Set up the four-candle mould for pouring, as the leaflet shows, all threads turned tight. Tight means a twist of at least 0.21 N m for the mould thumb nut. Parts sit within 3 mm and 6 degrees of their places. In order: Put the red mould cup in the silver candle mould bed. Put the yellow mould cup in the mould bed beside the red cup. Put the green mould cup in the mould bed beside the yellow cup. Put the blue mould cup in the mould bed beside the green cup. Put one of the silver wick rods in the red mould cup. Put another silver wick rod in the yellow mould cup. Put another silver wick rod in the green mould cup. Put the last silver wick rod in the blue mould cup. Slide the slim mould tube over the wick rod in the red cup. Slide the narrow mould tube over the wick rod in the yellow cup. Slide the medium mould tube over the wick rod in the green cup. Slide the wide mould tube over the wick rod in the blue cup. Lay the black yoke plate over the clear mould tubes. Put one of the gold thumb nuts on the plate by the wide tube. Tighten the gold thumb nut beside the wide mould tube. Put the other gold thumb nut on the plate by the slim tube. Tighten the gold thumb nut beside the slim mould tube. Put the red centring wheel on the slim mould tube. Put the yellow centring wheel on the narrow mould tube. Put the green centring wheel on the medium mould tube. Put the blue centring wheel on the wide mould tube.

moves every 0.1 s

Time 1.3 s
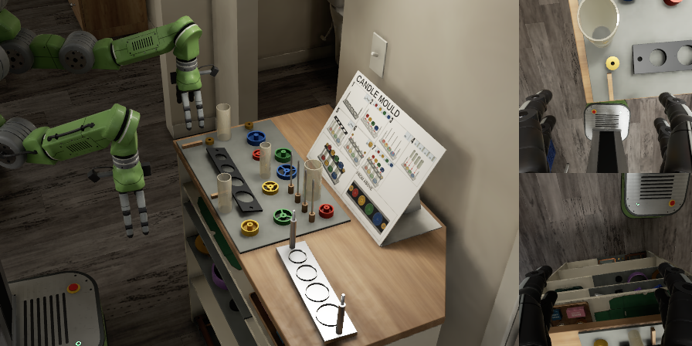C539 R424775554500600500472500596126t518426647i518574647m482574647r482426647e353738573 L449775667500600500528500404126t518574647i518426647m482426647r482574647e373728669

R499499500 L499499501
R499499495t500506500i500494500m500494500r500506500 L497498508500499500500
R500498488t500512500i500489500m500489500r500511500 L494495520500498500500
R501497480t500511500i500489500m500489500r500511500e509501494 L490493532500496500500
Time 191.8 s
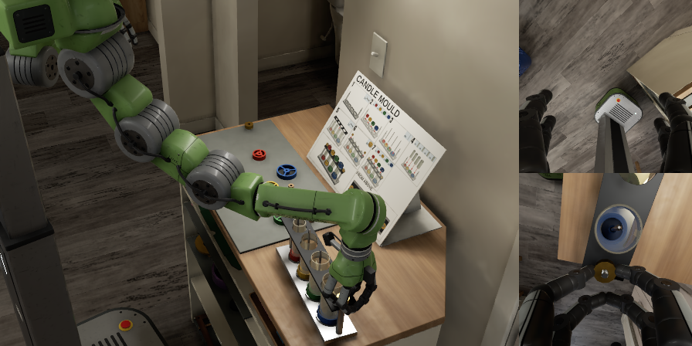C539 R547775482500600500582500558020t518482645i518518645m482505641r482495641e477718514 L384744720500600500595500468126t518574647i518426647m482426647r482574647e370710650

R497498499500515500500
R497498499500515499500
R497498499500515499500
R497498499500515500500
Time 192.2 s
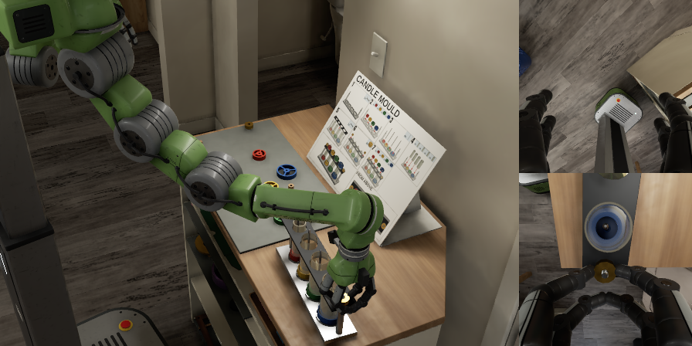C539 R546775481500600500592500539020t518482645i518518645m482505641r482495641e476719514 L384744720500600500595500468126t518574647i518426647m482426647r482574647e370710650

R497498499500515500500
R497498500500515500500
R496498500500515500500
R497499500500510500500
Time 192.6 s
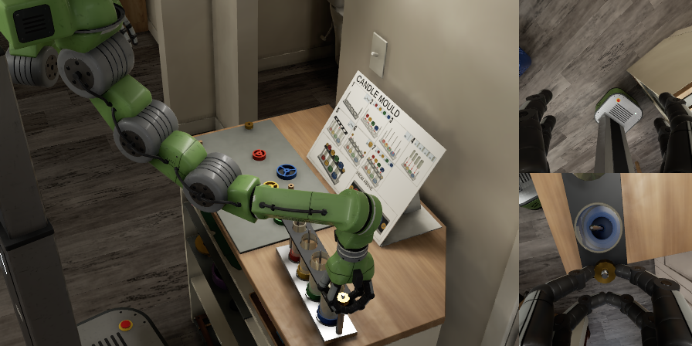C539 R545775481500600500598500520020t517482645i518518645m482505641r482495641e476720514 L384744720500600500595500468126t518574647i518426647m482426647r482574647e370710650

hold
hold
R498498500500506500500
R497498500500512500500
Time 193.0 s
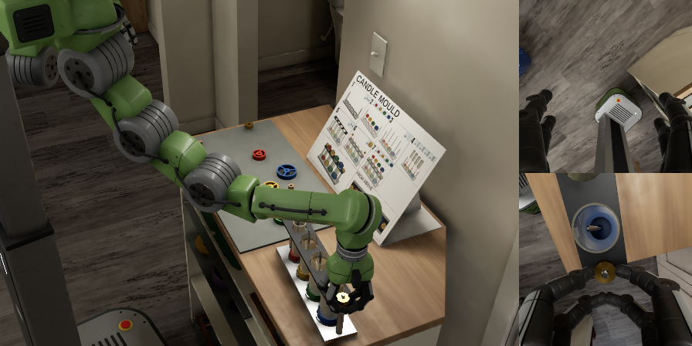C539 R545775481500600500599500514020t517482645i518518645m482505641r482495641e476720514 L384744720500600500595500468126t518574647i518426647m482426647r482574647e370710650

R496499500500515500500
R496499500500515500500
R497498500500510500500
Ri499462479
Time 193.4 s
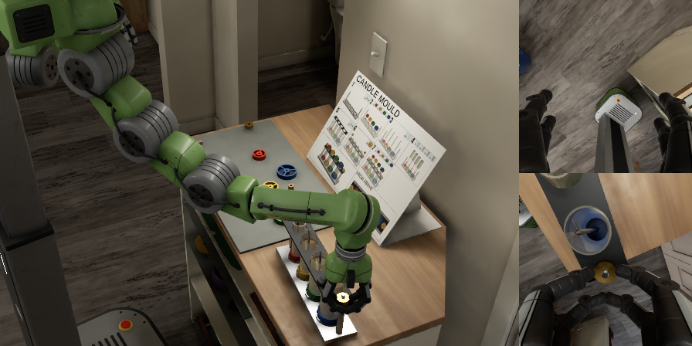C539 R544775481500600500600500499021t517482645i518518645m482505641r482495641e475721514 L384744720500600500595500468126t518574647i518426647m482426647r482574647e370710650

Ri499462478
Ri499462478
Ri498461478
Ri498461478
Rt502528486i498462479
Ri498462478
Ri498461478
R498498500i498461478
Ri498462478
Ri498462478
Ri498461478
Ri497461478
Rt501515495i498479492m500488494r500513494
Rt500499500i500499500m500499500r500501500
Ri500501500m500501500r500499500
Rt500499500i500501500m500501500
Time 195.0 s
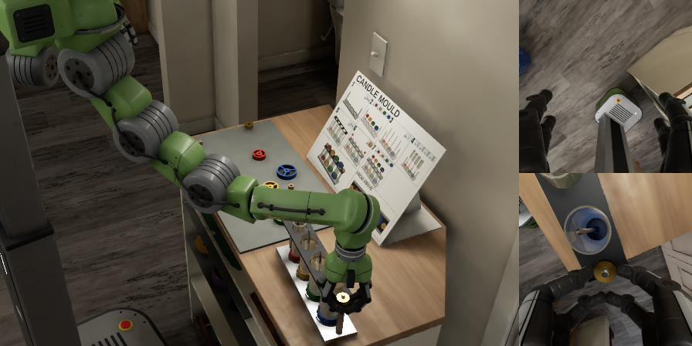C539 R544775481500600500600500498025t517480646i518520646m482507642r482493642e475721514 L384744720500600500595500468126t518574647i518426647m482426647r482574647e370710650

Rt500499499i500501499m500501499r500499499
Rt500498500i500501500m500502500r500498500
Rt500497500i500502500m500502500r500497500
Rt500498500i500502500m500502500r500498500
Rt500501500m500502501r500498501
Rt501500500m500510503r500490503
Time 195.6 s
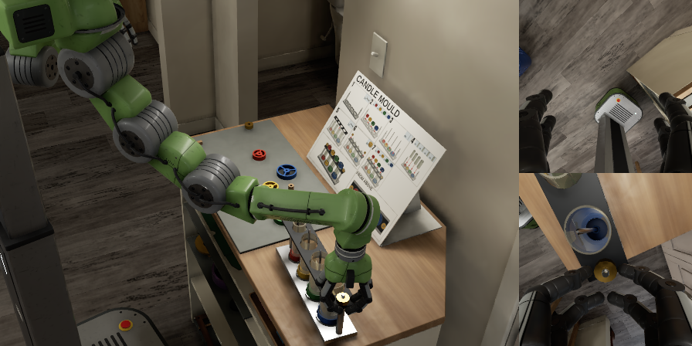C539 R544775481500600500600500498031t517477646i518524646m482510641r482490641e475721514 L384744720500600500595500468126t518574647i518426647m482426647r482574647e370710650

Rt501499501m500512504r500488504
Rt501498501i500501501m500511504r500489504
Rm500507502r500493502
Rt500499500m500504501r500496501
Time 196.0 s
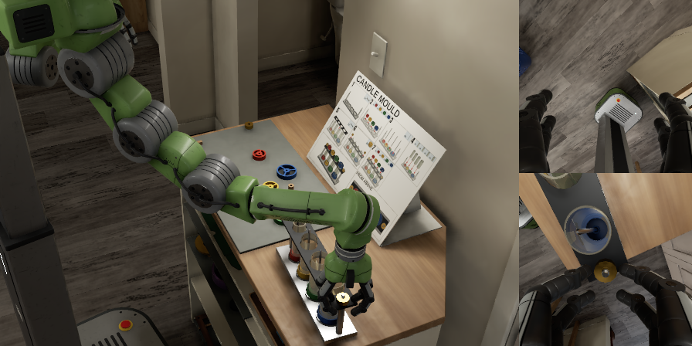C539 R544775481500600500600500498033t518476646i518525647m482522646r482478646e475721514 L384744720500600500595500468126t518574647i518426647m482426647r482574647e370710650

hold
R498492503500497499500t500498500i500501500m500503501r500497501
R498480507500492499500
R494472517501487499500t500499500
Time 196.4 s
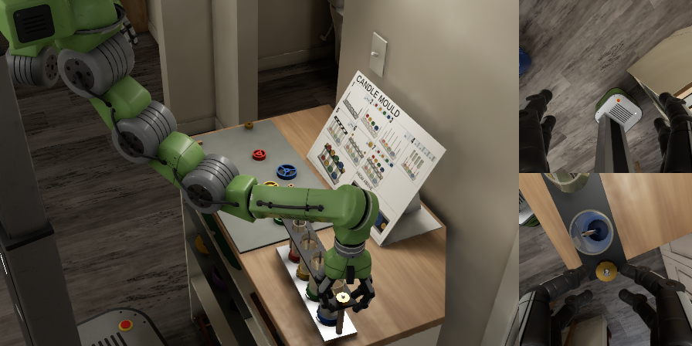C539 R544771482501600500600499503035t518474646i518525647m482525647r482475647e475721514 L384744720500600500595500468126t518574647i518426647m482426647r482574647e370710650

R487469530501483500500
R479472543500480500500
R475476551500479500500
R472482556500478501500
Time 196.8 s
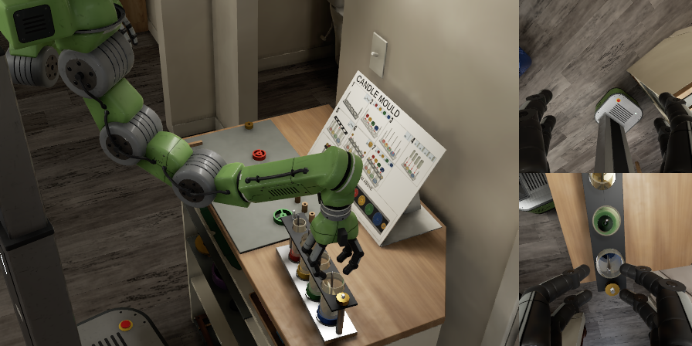C539 R537760498502600500596498530036t518474646i518526647m482526647r482474647e467724523 L384744720500600500595500468126t518574647i518426647m482426647r482574647e370710650

R471487557500478501500
R471493557501478501500
R472498557501478502500
R474502555500479502500
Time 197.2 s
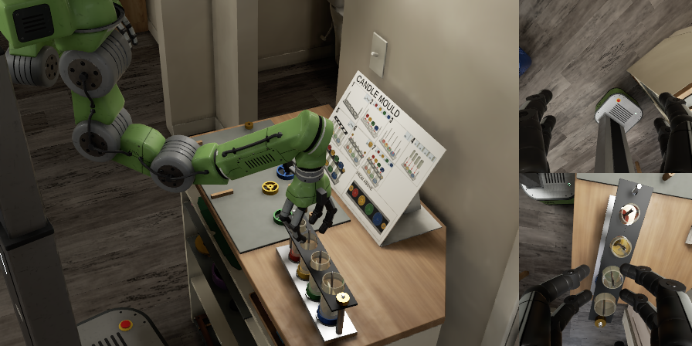C539 R525756522502600500582498558036t518474646i518526647m482526647r482474647e454723534 L384745720500600500595500468126t518574647i518426647m482426647r482574647e370710650

R476506552500479502500
R479508547501481501500
R482509541501484501500
R488507529501488501500
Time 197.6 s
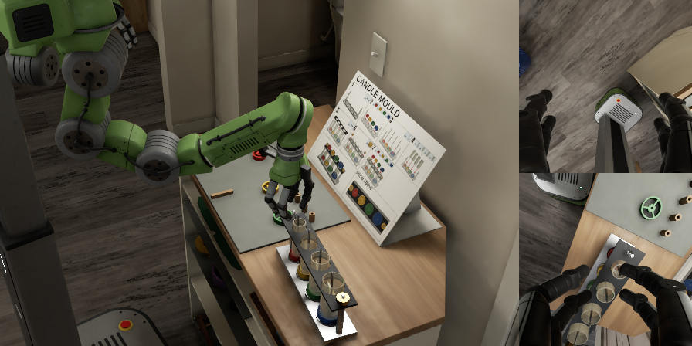C539 R517759542501600500563499578036t518474646i518526647m482526647r482474647e444725541 L384745721500600500595500468126t518574647i518426647m482426647r482574647e370710650

R494504513
hold
hold
hold
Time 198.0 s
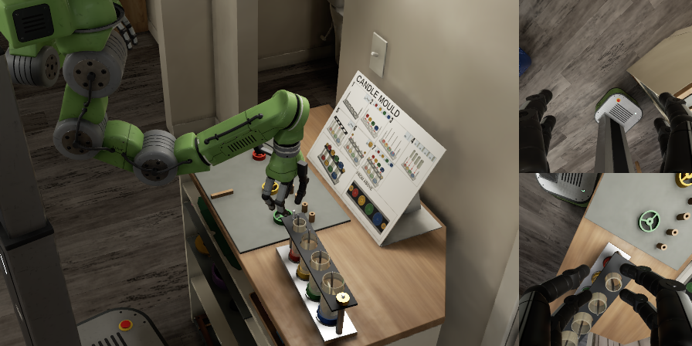C539 R515760545500600500559500581036t518474646i518526647m482526647r482474647e443726542 L384745720500600500595500468126t518574647i518426647m482426647r482574647e370710650

hold
hold
R500500500
hold
R500500499
